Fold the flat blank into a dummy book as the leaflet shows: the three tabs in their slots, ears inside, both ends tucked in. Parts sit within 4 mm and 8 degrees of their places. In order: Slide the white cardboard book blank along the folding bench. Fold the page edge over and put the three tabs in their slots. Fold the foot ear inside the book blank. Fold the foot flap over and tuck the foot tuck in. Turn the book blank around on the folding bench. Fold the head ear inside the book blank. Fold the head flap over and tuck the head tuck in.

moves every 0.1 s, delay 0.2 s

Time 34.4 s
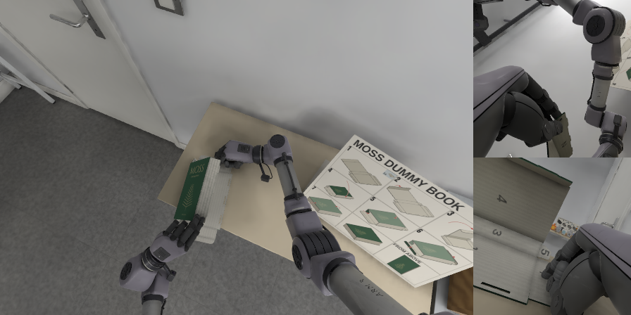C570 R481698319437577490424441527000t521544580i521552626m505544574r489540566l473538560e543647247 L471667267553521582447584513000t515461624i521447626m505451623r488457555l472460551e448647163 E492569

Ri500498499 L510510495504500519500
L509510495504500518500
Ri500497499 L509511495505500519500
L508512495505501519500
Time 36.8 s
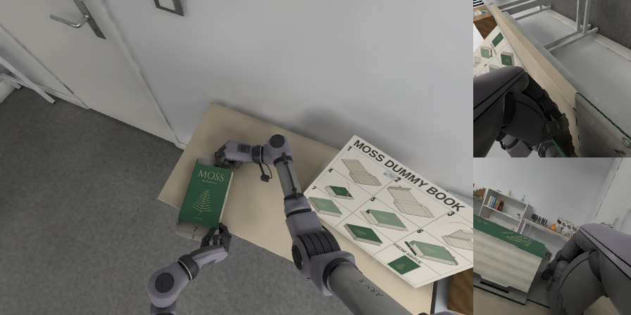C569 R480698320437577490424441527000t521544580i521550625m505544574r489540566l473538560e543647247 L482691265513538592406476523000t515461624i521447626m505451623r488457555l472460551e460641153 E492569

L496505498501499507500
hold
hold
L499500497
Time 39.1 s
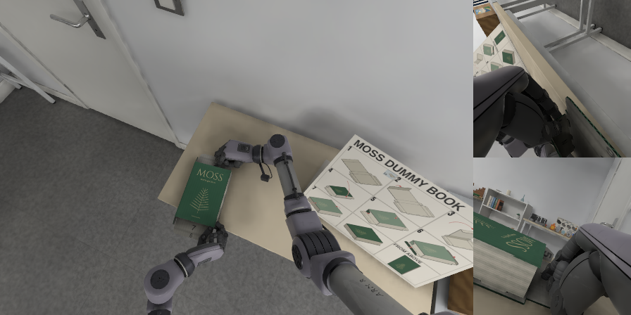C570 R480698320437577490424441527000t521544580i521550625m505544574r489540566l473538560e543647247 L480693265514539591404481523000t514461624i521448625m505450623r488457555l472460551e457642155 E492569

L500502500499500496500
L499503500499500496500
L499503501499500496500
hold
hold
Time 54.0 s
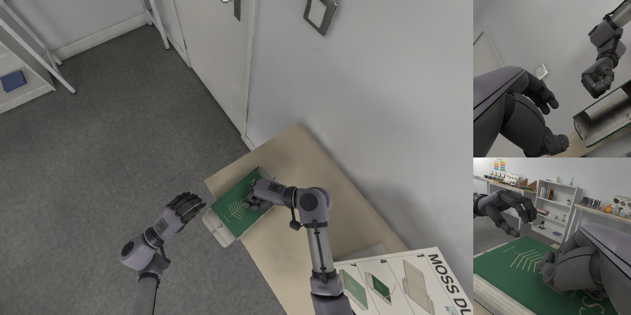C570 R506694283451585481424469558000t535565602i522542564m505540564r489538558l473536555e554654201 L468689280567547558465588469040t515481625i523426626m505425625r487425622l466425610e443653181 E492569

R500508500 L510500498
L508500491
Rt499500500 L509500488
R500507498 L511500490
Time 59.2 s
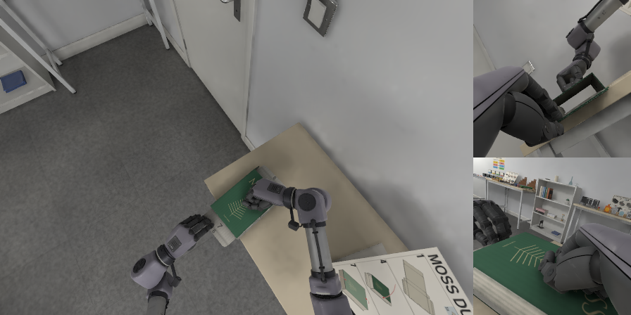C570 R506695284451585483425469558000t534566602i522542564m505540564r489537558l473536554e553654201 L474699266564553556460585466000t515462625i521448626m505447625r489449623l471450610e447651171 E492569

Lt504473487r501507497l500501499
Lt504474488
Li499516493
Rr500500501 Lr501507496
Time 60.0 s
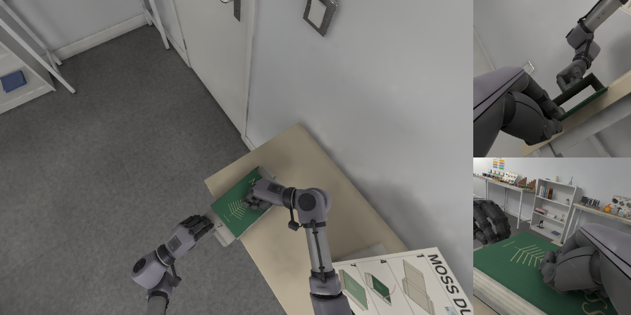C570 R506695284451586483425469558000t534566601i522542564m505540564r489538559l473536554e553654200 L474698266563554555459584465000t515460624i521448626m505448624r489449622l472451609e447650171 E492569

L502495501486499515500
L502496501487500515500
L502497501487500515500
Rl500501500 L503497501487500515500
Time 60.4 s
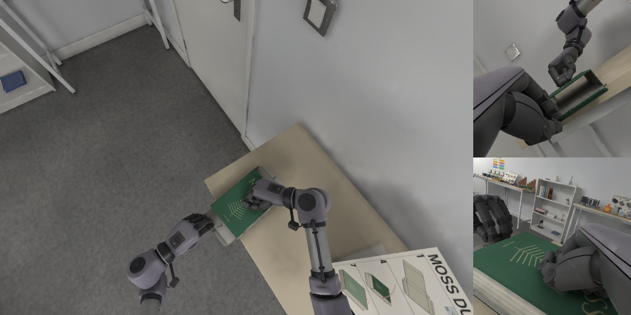C570 R506695284451586483425469558000t534565602i522542564m505540564r489537559l473536555e553654200 L474697266550575543443566451000t515460624i521448626m505448624r489449622l472451609e445648165 E492569

L503497501487500515500m500504499
L503497501487500515500
L503498502487500515500
Rr500501499 L504499502486500515500
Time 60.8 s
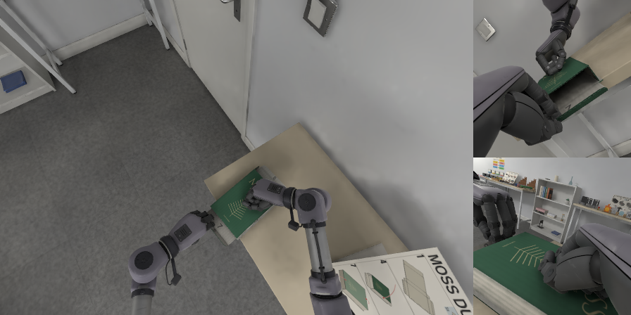C569 R506695284451585483425469558000t534565602i522542564m505540564r489537559l473536554e553654200 L475697267531591528431542441000t515460624i521448626m505448624r489449622l472451609e444648165 E492569

L504499502486500515500
L502500501489499512500
L501501500
hold
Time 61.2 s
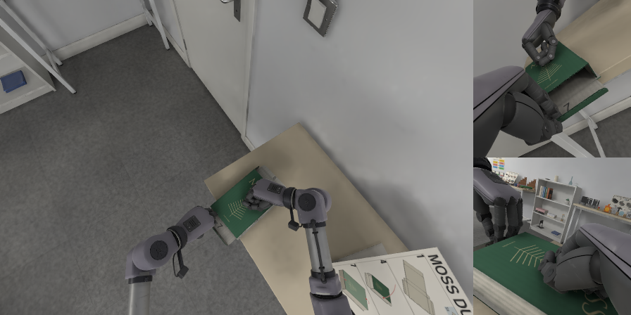C569 R506695284451585483425469558000t534565602i522542564m505540564r489538558l473536554e553654200 L476696267512599511426516435000t515460624i521449625m505448625r489449622l472451609e447650170 E492569

hold
Rr500499500 L499501499t504479492i499512495m500502499r500505498
L499500499500500500500t501493498i500504499m500501500r500502499
L499499498504500495500t500501500i500499500m500499500r500499500
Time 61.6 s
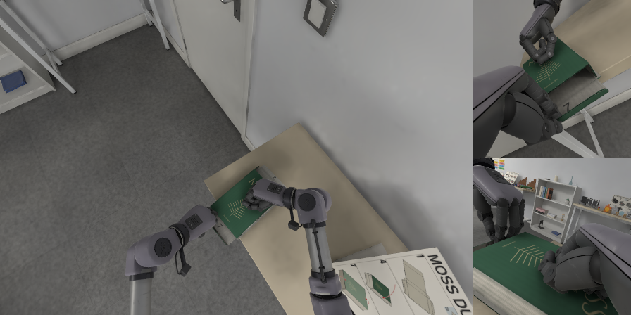C569 R506695284451585483425469558000t534565602i522542564m505540564r489538558l473536554e553654200 L476696268512599510426515435000t515461624i521449625m505448625r489449622l472451609e447650170 E492569

L497498496510500490500l500499500
Rt497496504 L496498495512500486500t500500499m500498500r500499500l500498500
L496497495513500485500i500499500r500498500
L495497497513500486500t500502500i500497500m500497500r500497500l499496500
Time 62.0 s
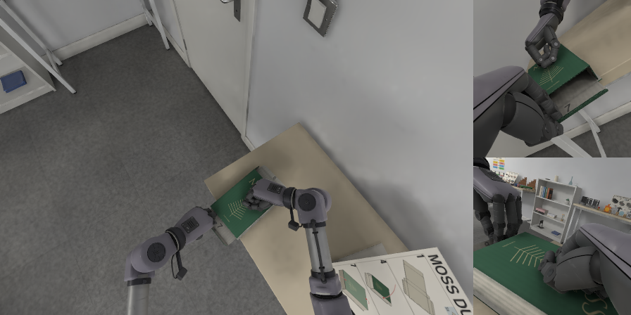C570 R506695284451585483425469558000t534565602i522542564m505540564r489537559l473536554e553654201 L475695267524595520428531438001t514463625i521447626m505447625r489448622l471451609e443649166 E492569

L495498496513499486500t500506500i501491500m500493501r499493500l498491501
Rl500499500 L496498497512499486500t501511500i501489500m500490501r499490500l497487501
L496498496512500486500t501512499i501488499m500489500r499487500l497486500
L496498497513500486500t500507500i501493500r499492500l498490500
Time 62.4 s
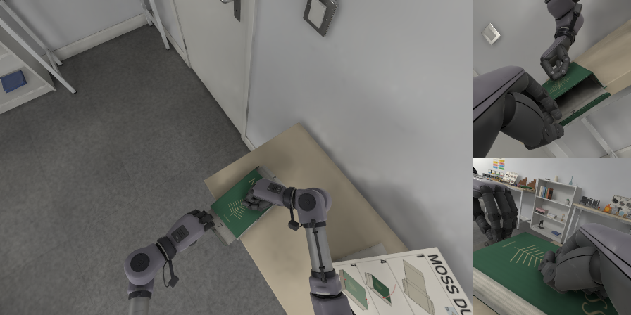C570 R506695284451585483425469558000t534565602i522542564m505540564r489537559l473536554e553654201 L474693266543583537438556446014t515469624i522440626m505440625r488441622l470442610e443647162 E492569

L497499497512499486500t500501500m500496500r500495500
L498500497512499486500
L498500498511500488500
L501501501507500493500
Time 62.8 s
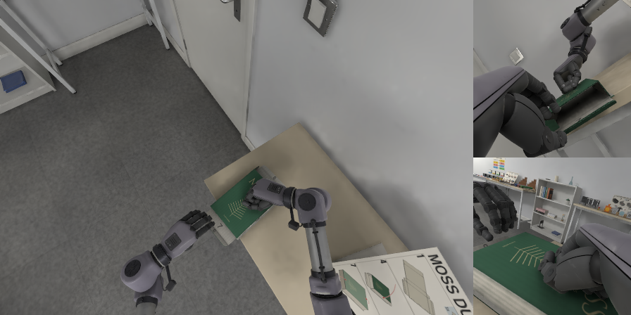C570 R506695284451585482425469558000t534565602i522542564m505540564r489537558l473536554e553654201 L473692265558564551452577458027t515475624i522433626m505433625r487433622l468432610e445648164 E492569

Rr500501501l500501500 L504501503
L505499503
L504497503499500500500
Rt498496503 L505496504
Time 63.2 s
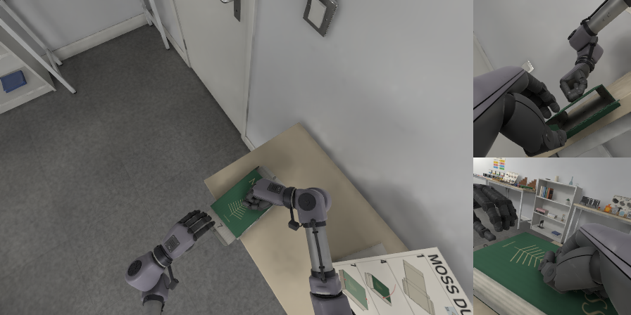C570 R506695284451585482425469558000t534565602i522542564m505540564r489538559l473536554e553654201 L474691266561557555457582463027t515474624i522433626m505433625r487432622l468432610e447649166 E492569

L506497505
L506499505t500499500
Rr500499500 L507500505
L506502504503500497500
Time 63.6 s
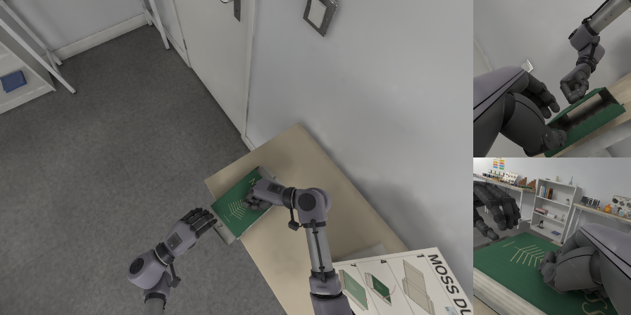C570 R506695284451585483425469558000t534566602i522542564m505540564r489538559l473536554e553654201 L476690268561557554457582462026t515474624i522433626m505433625r487432622l468432610e448649167 E492569

Rr500499499 L504503504505500494500
Rr500500499 L504504503506500492500
Rt498495504 L504504503506500492500
L503505502506500493500
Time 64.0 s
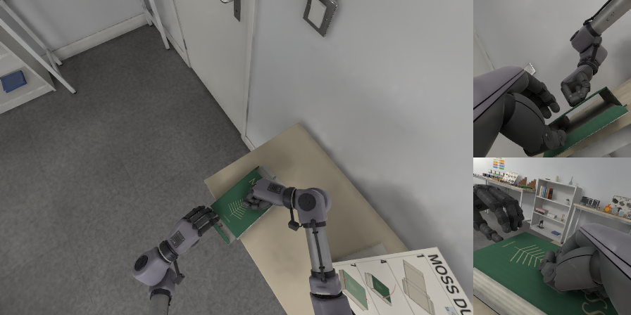C570 R506695284451586483425469558000t534565602i522542564m505540564r489537559l473536554e553654201 L478691270565550557463587467026t515473624i522433626m505433625r487432622l468432610e451650171 E492569

L501504501505500495500
Rl500499500 L500496499504500496500t500501501
L498488497504500496500
L491489491504500495500
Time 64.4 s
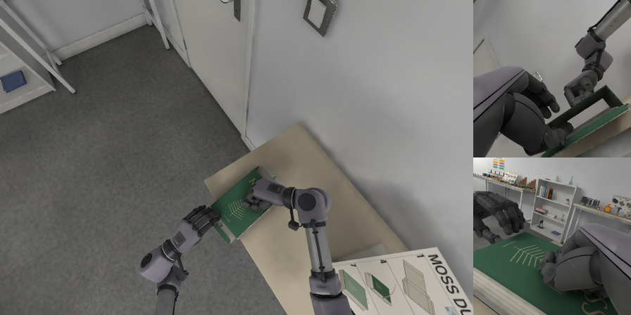C569 R506695284451585483425469558000t534565602i522542564m505540564r489537559l473536554e553654201 L479691270569540561470592474025t515473624i522433626m505433625r487432622l468432610e452651175 E492569

Rt498496503 L484496486505500494500t500501500
L483508485505500494500
L488517490504500495500
Rl500501500 L495523495504501495500
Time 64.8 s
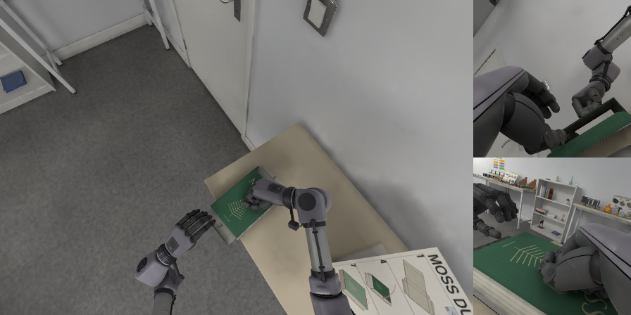C570 R506695284451585482424469558000t534565601i522542564m505540564r489537559l473536554e553654201 L474689266571530563477595480026t515474625i522433626m505433625r487432622l468432610e449651174 E492569

L500523500504501495500
L506517505504500495500
Rt498497503 L509510508504500496500
L508504505
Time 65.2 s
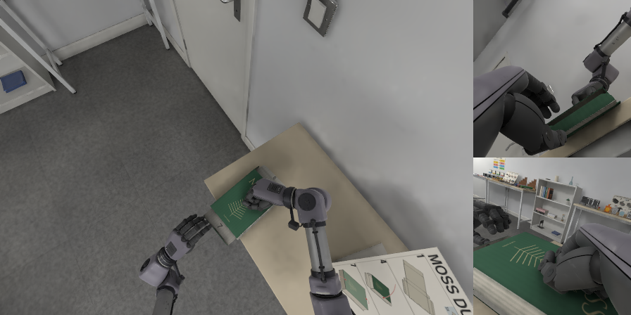C569 R506695284451586483425469558000t534565601i522542564m505540564r489537559l473536554e553654201 L473697265573520565485598486026t515474625i522433626m505433625r487432622l468432610e448654185 E492569

L503501502501500499500
hold
hold
L501497501502501498500
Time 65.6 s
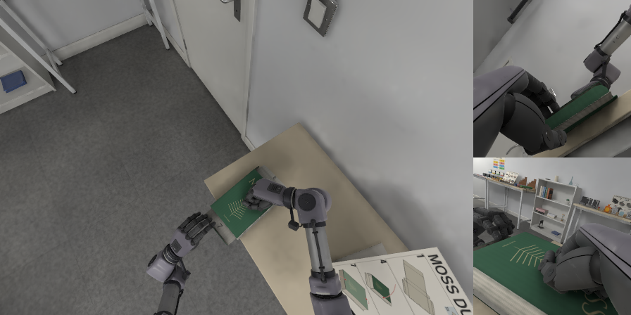C570 R506695284451586483425469558000t534565601i522542564m505540564r489538559l473537554e553654201 L475698267574517565487599489026t515474625i522433626m505433625r487432622l468432610e449654190 E492569

L503494502504500495500
L504491504503500496500
L505489504
Rt498497503l500499501 L504489503
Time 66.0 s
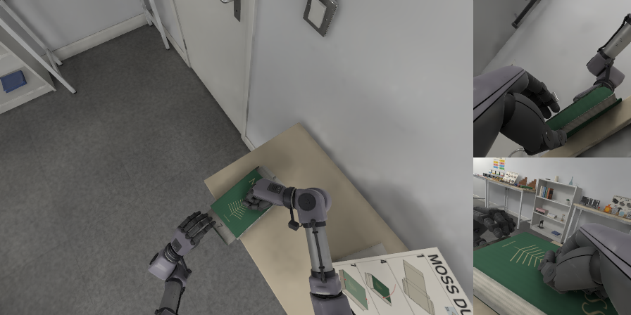C569 R506695284451586483425469558000t534566601i522542564m505540564r489538559l473537554e553654201 L476696268575511566492599493027t515475625i522433626m505433625r487432622l468432610e450654192 E492569

L504490502t500498499
L502494501
Rt497498503 Lt501496499
Lt501495499
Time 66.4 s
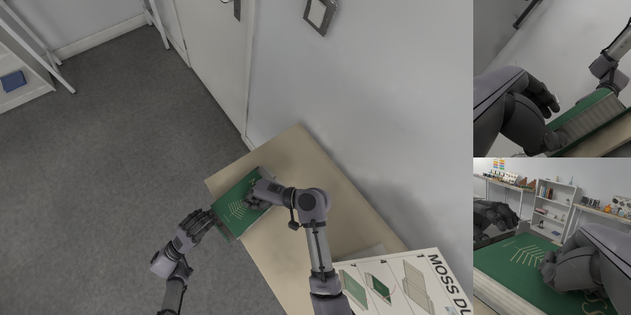C570 R506695284451586483425469558000t534566601i522542564m505540564r489538559l473536555e553654201 L477692269575511565492599493029t514477625i522433626m505433625r487432622l468432610e452654189 E492569

hold
Lt501497500i500502500m500502500r500503500l500502500
Rl500501500 Lt501499500i499506500m500505500r501506500l501505500
Rr500500499 Lm500505500l501506500
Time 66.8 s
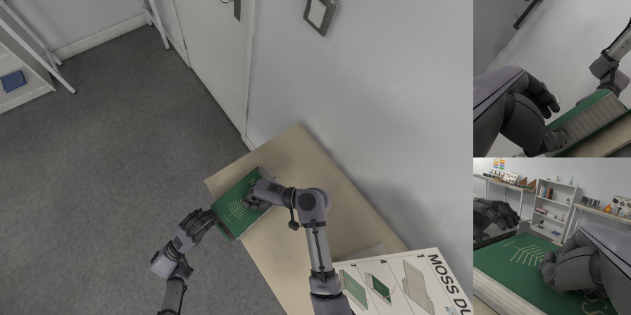C570 R506695284451586483424469558000t534566602i522542564m505540564r489538559l473536555e553654201 L477692269575511566492599493028t515476624i522433626m505433625r487433622l468432610e452654189 E492569

Lt500499500i499506500m500505500r501506500l501506500
Lt500495499i500502499m500500499r500505499l501505500
Lt501490498i500503498m500500499l501504500
Lr500502500
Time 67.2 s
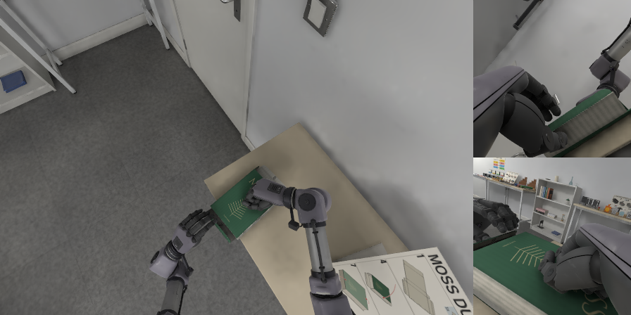C570 R506695284451586483425469558000t534566602i522542564m505540564r489538558l473536554e553654201 L477692269575511566492599493023t515477625i522440625m505439625r488440622l469439610e452654189 E492569

Lt501491499i500502500m500502500r500502500l500502500
Rt498497502
Lt500495499
Lt500494499i500502500m500502500r500502500l500502500
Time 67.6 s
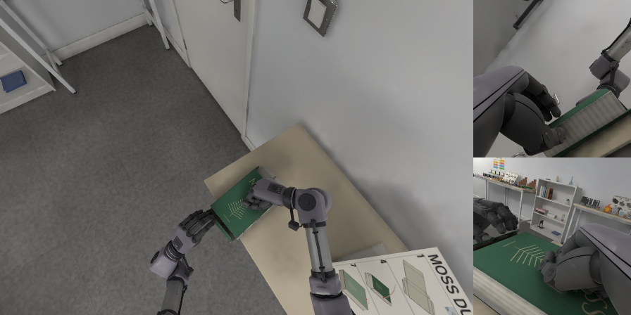C570 R506695284451586483425469558000t534566602i522542564m505540564r489538558l473537554e553654201 L477692269575511566492599493014t515470624i521442624m505439625r488443622l470442610e452654189 E492569

Li500502500r500502500
Rr500500501 Lr500502500l500502500
Rl500499500 Lt501496499i500502500m500502500r500502500l500502500
Lt501496499i500502500r500502500l500502500
